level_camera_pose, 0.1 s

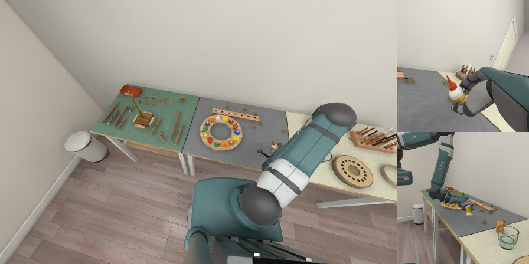R 492 788 373, 22 79 58, 83 -46 31, 26, tips 16 24 125, 24 65 125, 6 65 126. Base. Camera 873, 0 85 53, 100 0 0
R623697343522579558583454531026t500500500i500500500m500500500 B500500500

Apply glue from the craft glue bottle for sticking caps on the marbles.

R627697340522574563589459517011t500509498i500496499m500496499
